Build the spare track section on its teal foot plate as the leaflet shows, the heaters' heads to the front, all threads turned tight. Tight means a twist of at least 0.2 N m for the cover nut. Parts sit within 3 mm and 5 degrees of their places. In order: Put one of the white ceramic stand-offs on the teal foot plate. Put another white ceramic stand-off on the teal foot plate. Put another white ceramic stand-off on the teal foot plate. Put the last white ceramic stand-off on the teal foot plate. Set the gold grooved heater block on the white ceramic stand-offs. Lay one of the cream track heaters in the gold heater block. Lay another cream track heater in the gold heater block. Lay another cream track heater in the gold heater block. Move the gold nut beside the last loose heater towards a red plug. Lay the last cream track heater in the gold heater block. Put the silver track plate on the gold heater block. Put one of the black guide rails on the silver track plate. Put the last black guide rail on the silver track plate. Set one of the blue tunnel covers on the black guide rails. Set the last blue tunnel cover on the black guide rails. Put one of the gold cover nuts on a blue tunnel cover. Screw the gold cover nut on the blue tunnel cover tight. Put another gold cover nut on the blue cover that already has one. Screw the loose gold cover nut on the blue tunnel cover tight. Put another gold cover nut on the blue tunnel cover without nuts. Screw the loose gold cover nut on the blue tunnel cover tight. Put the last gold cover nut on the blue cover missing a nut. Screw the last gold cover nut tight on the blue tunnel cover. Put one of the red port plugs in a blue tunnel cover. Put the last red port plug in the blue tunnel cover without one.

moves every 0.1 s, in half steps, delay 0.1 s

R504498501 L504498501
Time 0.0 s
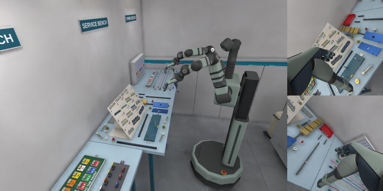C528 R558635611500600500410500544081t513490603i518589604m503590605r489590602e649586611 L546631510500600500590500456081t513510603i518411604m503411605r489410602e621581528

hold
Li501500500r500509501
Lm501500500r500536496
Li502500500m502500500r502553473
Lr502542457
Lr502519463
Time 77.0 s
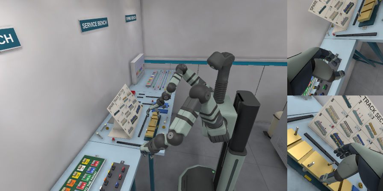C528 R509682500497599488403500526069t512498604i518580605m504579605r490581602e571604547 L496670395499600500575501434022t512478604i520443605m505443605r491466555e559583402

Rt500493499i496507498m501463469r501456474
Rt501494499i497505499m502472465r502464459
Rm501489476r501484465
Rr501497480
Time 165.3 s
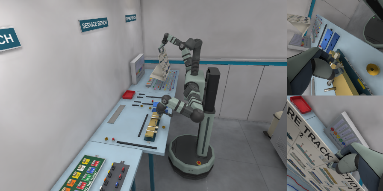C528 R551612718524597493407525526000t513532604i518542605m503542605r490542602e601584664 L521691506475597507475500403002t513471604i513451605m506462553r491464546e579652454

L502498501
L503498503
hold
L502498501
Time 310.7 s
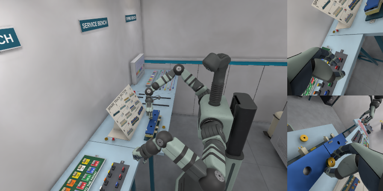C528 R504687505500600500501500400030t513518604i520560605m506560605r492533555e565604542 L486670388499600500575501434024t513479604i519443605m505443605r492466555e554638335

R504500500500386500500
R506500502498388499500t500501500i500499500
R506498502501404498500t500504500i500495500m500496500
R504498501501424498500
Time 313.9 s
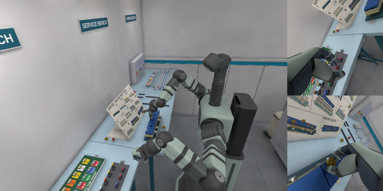C528 R505687506500600500496500600017t511524604i519554605m504552604r492535547e556599498 L486670388499600500575501434024t513479604i519443605m505443605r492466555e554638336

R500498500500528500500t501500500i500501500m500499500e482528485
R500498500500492500500t501499500m500500499
R500500500498456499500i500501500m500500499e518474513
R502500501498426499500t501500500i500501500m500501500
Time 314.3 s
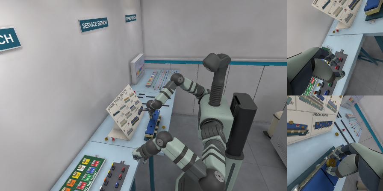C528 R504687506500600500506500600020t510521605i519555605m504554605r492535547e553604496 L486670388499600500575501434024t513479604i519443605m505443605r492466555e554638336

R502500501500402500500t501500500i500502500m500501500
R503500499500390500500t500496500i500505500m500505500
R503500499498386499500t500496499m501506500r500499504
R502500501498388499500
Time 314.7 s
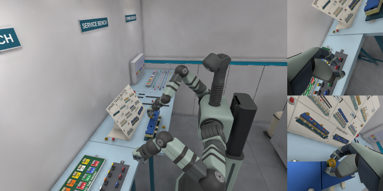C528 R504687505500600500437500578027t512519605i519559605m504557605r492535548e562594506 L486670388499600500575501434024t513479604i519443605m505443605r492466555e554638336

R502500501500392500500t501500500r500499505
R502498501500394500500r500499504
R502498501500396500500r500500504e538512598
R501500503497396501500r500500502e529520581
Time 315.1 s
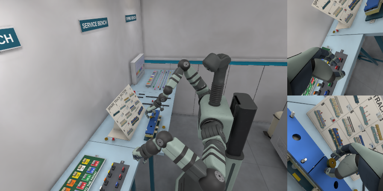C528 R505687505501600500400501507030t512517604i519560605m505560605r492534554e571591529 L486670388499600500575501434024t513479604i519443605m505443605r492466555e554638336

R502498501497392501500
R502498501500386500500
R501500503500384500500
R501500503499384502500
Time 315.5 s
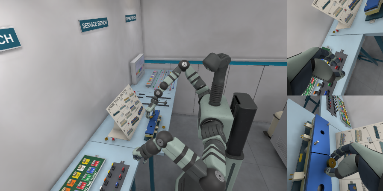C528 R505687505501600500427500431030t513518605i519560605m505560605r492534555e575596544 L486670388499600500575501434024t513479604i519443605m505443605r492466555e554638335

R502500501499386502500
R503500499500386500500
R504500500500386500500
R504498501500386500500
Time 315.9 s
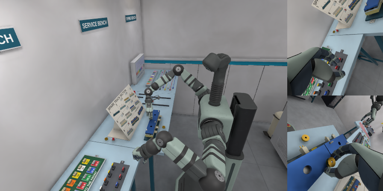C528 R504687505500600500506500400030t513518605i519560605m505560605r492534555e564604542 L486670388499600500575501434024t513479604i519443605m505443605r492466555e554638335

R504498501500386500500
R506500500501390498500t500503500i500498500m500499501
R506500502501408498500t500506500i500495500m500496501
R504498501500432500500i500495500m500495500
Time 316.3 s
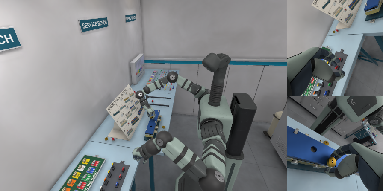C528 R504687505500600500578500437028t513519605i519559605m505560605r492534555e551613529 L486670388499600500575501434024t513479604i519443605m505443605r492466555e554638335

R504498501500464500500t500505500m500494500
R503498503500488500500t500504500i500500499m500494500
R503500503t500504499i500496499m500498499
Rt501512496i499492498m500495497r500500499
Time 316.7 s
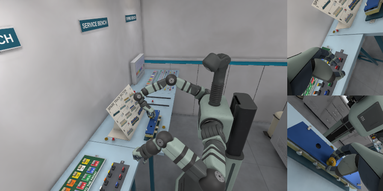C528 R504687506500600500591500458021t513523605i520557605m505556606r492534555e547616522 L486670388499600500575501434024t513479604i519443605m505443605r492466555e554638335

R504500501500508500500t501515495i499491498m500493496r500500497
R504498501500534500500
R504498501500562500500t501515495i499492498m500492497r500500498
R504498501500588500500r500500498
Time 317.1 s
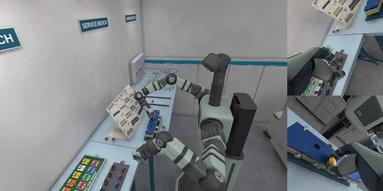C528 R504687506501600500582500443018t513524604i520555605m505555605r492534552e548615524 L486670388499600500575501434024t513479604i519443605m505443605r492466555e554638335

R502498501500606500500t502516495r500500498
R502498501500612500500i499492498r500500498e560464567
R502498501499612502500r500500498
R503498499501614503500t502517495m499491497r500500498
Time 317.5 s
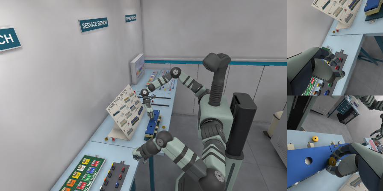C528 R505687506501600500517500401018t512524604i520555605m506555605r492534550e559608538 L486670389499600500575501434024t513479604i519443605m505443605r492466555e554638335

R503498499502614501500i498492498r500501498
R500498500500614500500t503520493i498491497m499491496
R500500500500614500500t504521492m500490496e538472506
R500500500499614502500r500501499
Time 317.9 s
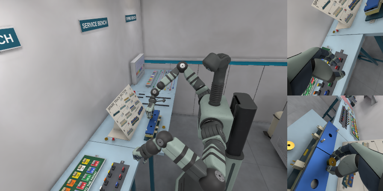C528 R505687505501600500435500424018t512524604i520554605m505554605r492535548e572600546 L487670388499600500575501434024t513479604i519443605m505443605r492466555e554638335

R500498500501612503500
R500500500502608501500e482470434
R500500500500606500500e465484427
R500498500500604500500
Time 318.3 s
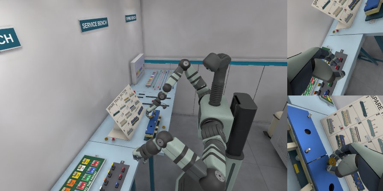C528 R505687505501600499400501506018t513524604i520554605m505555605r492536547e572592534 L486670388499600500575501434024t513479604i519443605m505443605r492466555e554638335

R500498500500604500500
R500498500500608500500
R499500502502614501500e449526396
R499500502502616501500
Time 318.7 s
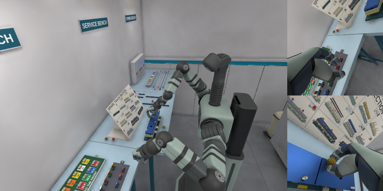C528 R505687506500600500436500576018t513524604i520554605m505554605r492536547e563593510 L486670388499600500575501434024t513479604i519443605m505443605r492466555e554638336

R499498502500616500500
R499498502500602500500
R502500501500582500500t502520494i499492498m500492497
R502498501499554502500t501509498i500497499m500496499
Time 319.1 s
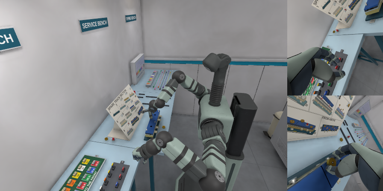C528 R504687506500600501498499600018t512524604i520554605m505554605r492536547e555601498 L486670388499600500575501434024t513479604i519443605m505443605r492466555e554638336

R502498501498524499500t501500500i500501500m500499500e484524492
R501500503498486499500t501499500m500500499
R501500503498450499500m500500499e520470520
R502500501498420499500t501500500i500501500m500501500
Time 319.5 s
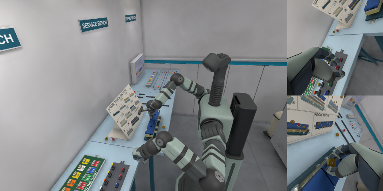C528 R504687506500600500497500600021t512521605i520555605m505555605r492536547e554602498 L486670388499600500575501434024t513479604i519443605m505443605r492466555e554638336

R504500501500398500500t501499500i500503500m500502500
R504500501500388500500t500497499i500504500m500504500
R504500501498386499500t500497499
R502500501498390499500t500498500i500502500m500503500r500499503
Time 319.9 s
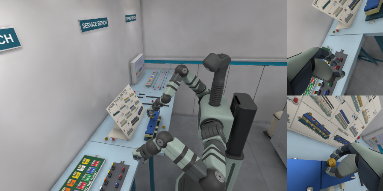C528 R505687506501600500426500567027t513519604i520558605m506559605r492536547e564591512 L487670388499600500575501434024t513479604i519443605m505443605r492466555e554638336

R500498500497394501500i500502500r500499504
R502498501497396501500r500499505
R502498501500396500500r500499505e539508585
R502500501500394500500r500499504e527514564
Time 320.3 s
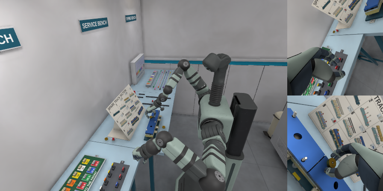C528 R505687505501600499400501494030t513518604i520560605m506560605r492534553e573592535 L486670389499600500575501434024t513479604i519443605m505443605r492466555e554638336

R503498499500390500500
R502498501499388502500
R500500504499386502500r500500501
R501500503500384500500
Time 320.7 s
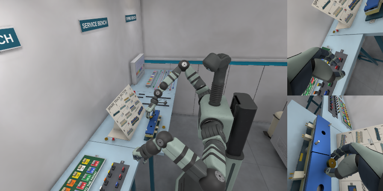C528 R505687505500600500430500429030t513518604i520560605m506560605r492534555e575596544 L486670388499600500575501434024t513479604i519443605m505443605r492466555e554638335

R502500501500384500500
R503500499500386500500
R504498500500386500500
R504498501498386499500
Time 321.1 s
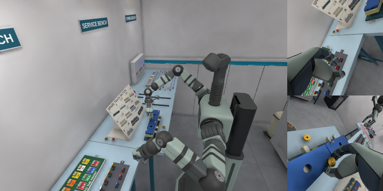C528 R504687505500600500509500400030t513518604i520560605m506560605r492534556e563604541 L486670388499600500575501434024t513479604i519443605m505443605r492466555e554638335

R504500501499388497500
R506500502500394500500t500503500i500498500m500498500
R506498502500412500500t500505500i500496500m500495500
R504498501500438500500
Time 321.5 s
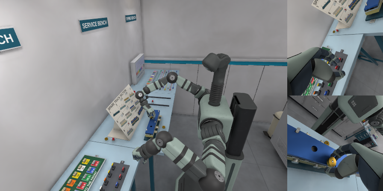C528 R504687506500600500579500439028t513519604i520559605m506559605r492534556e550613528 L486670388499600500575501434024t513479604i519443605m505443605r492466555e554638335

R504500501500470500500t500504500i500496500m500495500
R504500501500492500500t500504500i500501500m500495500
Rm499500500
Rt500505499i500497500m500498499r500500499
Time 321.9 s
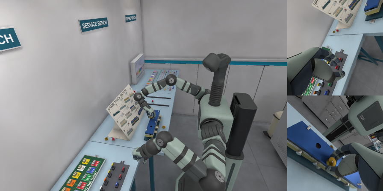C528 R504687506500600500590500457021t513523605i520558605m505555606r492534556e547616523 L486670388499600500575501434024t513479604i519443605m505443605r492466555e554638335

R503500503500512500500t501511497i499494499m500495498r500500497
R504498501500538500500t501509497
R504498501502566501500t502510497m500494498r500500497
R504498501500592500500t502513496i499494498m499493497
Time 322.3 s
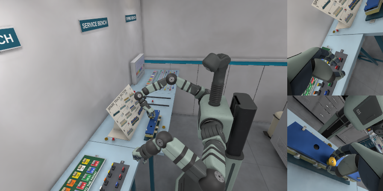C528 R504687506500600500575500434018t512524604i520556605m505554605r492534552e550614528 L486670388499600500575501434024t513479604i519443605m505443605r492466555e554638335

R504498501500608500500r500500498
R504498501500612500500t502515495i499492498m500492497r500500498e562462564
R503498499499612502500t503517495m500492497r500500498
R503498499499612502500t503519494i499491498m500491497r500500498
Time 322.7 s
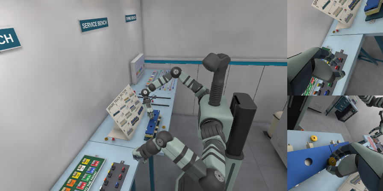C528 R505687506501600500512500401017t512525604i520555605m505554605r492534550e559607538 L486670389499600500575501434024t513479604i519443605m505443605r492466555e554638335

R503498499500614500500t503520493r500501498
R503498499500614500500
R503498499502612501500t504520493m500491496e536468496
R501498498502612501500r500501499
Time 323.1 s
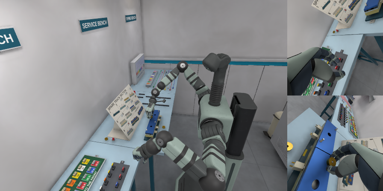C528 R505687505501600499432500427017t511525604i520555605m505553605r492535548e573599545 L486670389499600500575501434024t513479604i519443605m505443605r492466555e554638335

R501500498500612500500
R501500498500608500500e479470426
R501498498502604501500e463484422
R501498498502602501500
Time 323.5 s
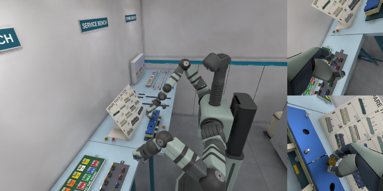C528 R505687506501600499400501500017t512524604i520555605m506553605r492535547e574592535 L486670388499600500575501434024t513479604i519443605m505443605r492466555e554638336

R499500497500604500500
R498498499502608501500
R498498499502612501500
R498500499502616501500
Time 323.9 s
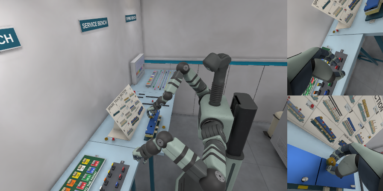C528 R505687506501600500430501572017t512524604i520555605m506553605r492535547e565591513 L487670388499600500575501434024t513479604i519443605m505443605r492466555e554638335

R497500501500614500500t505521492r499501500
R500498500500598500500
R500498500500576500500t505517495i499494498m499493498e461556462
R500498500500546500500t502507498i500498499m500497499r501500500
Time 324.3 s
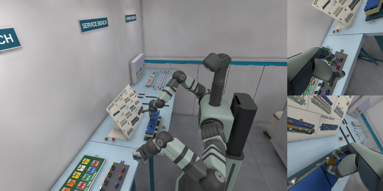C528 R505687506500600500500500600017t511524604i520554605m506553605r491536547e556600497 L486670388499600500575501434024t513479604i519443605m505443605r492466555e554637336

Rt500499500i500501500m501500500r501499500
R499500502500480500500m500500499
R500500500500446500500i500501500m500501499
R503500499498418499500t501501500i500502500m500501500
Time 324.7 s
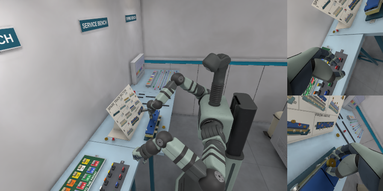C528 R504687506500600501495499600021t511521605i520555605m505554605r492535547e555601498 L486670388499600500575501434024t513479604i519443605m505443605r492466555e554638336

R502500501498400499500t500499500i500503500m500503500
R502500501498392499500t500496499i500505500m500506500r500499502
R502500501500390500500r500499504
R502500501499390502500t501498500r500499505
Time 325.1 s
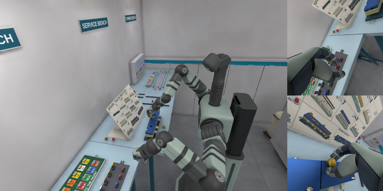C528 R504687506501600500432501574028t512518604i520559605m506559605r492535548e562593508 L486670388499600500575501434024t513479604i519443605m505443605r492466555e554638336

R503498499497392501500r500499505
R502498501498394499500t501501500r500500504e540508615
R501500503500396500500t500501500
R501500503500394500500
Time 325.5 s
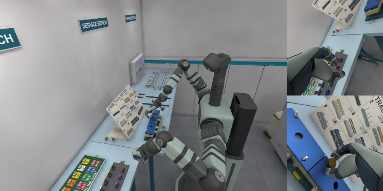C528 R505687505501600499400501502031t512517604i520561605m506561605r492534554e571591531 L486669389499600500575501434024t513479604i519443605m505443605r492466555e554638336

R502500501500390500500
R502498501499390502500
R501498503499390502500
R501500503500390500500
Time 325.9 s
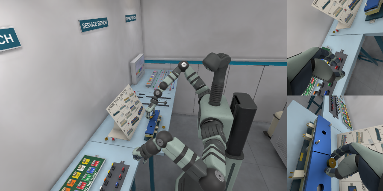C528 R505687505500600500430500428030t512518604i520561605m506561605r492534555e575599547 L486670388499600500575501434024t513479604i519443605m505443605r492466555e554638335

R502500501500392500500
R502500501500406500500
R504498500498424499500
R506498500498454499500
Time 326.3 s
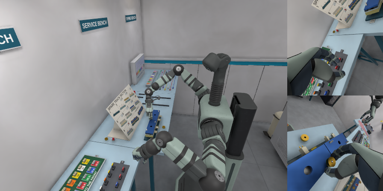C528 R504687505500600500498500400030t512518604i520561605m506561605r492534555e565605544 L486670388499600500575501434024t513479604i519443605m505443605r492466555e554638335

R506500502500484500500
hold
hold
R502498501
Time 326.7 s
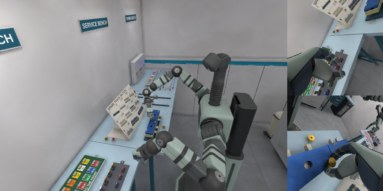C528 R505687505500600500512500401030t512518604i520561605m506561605r492534555e562606541 L486670388499600500575501434024t513479604i519443605m505443605r492466555e554638335

Rt500504500i500496500m500496500
hold
Rt500504500i500496500m500496500
Rt500503500i500496500m500496500
Rt500503500i500496500m500496500
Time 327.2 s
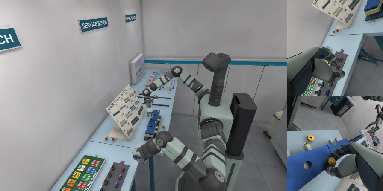C528 R505687505500600500512500401023t512521604i520557605m506557605r492534555e562606541 L486670388499600500575501434024t513479604i519443605m505443605r492466555e554638335

Rt500499500i500501500m500496500
Rt500502500i500499500m500499500
Rt501514496i499493498m499495498r500500499
Rt502521493i498490497m499492496r500500498
Rt502516495i499492498m500494497
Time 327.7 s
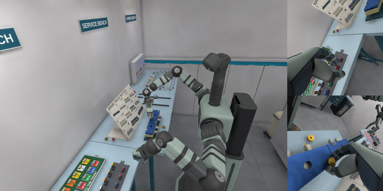C528 R505687505500600500512500401018t512523604i520555605m505554605r492534554e562606541 L486670388499600500575501434024t513479604i519443605m505443605r492466555e554638335

R502498501500516500500t502518494i499490497m500493497r500500498
R504498501500536500500r500500498
R504498501500554500500r500500498
R504498501500568500500r500500498
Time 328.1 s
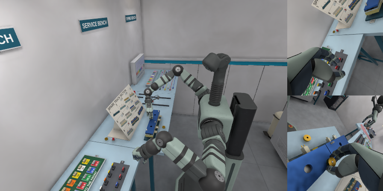C528 R505687505501600500493500400017t511525604i521555605m505553604r492534552e564605543 L486670388499600500575501434024t513479604i519443605m505443605r492466555e554638335

R502498501500574500500
R502498501500576500500t505517494r500500498
R502498501502576501500e531484509
R502498501502576501500r500500498
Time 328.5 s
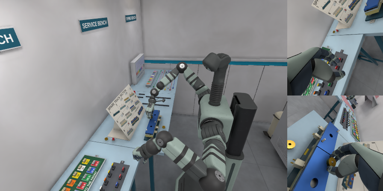C528 R505687505501600499441500419017t510525604i521554605m505553604r492534549e572601547 L486670388499600500575501434024t513479604i519443605m505443605r492466555e554638335

R503498499499578502500t506520493i498490497m500492497r499501498
R503498499499578502500t506517494i498491497m500493497
R501498498500576500500t507520493i497490497m500492497
R501498496500576500500t508522492i497489496m499490496r500501499
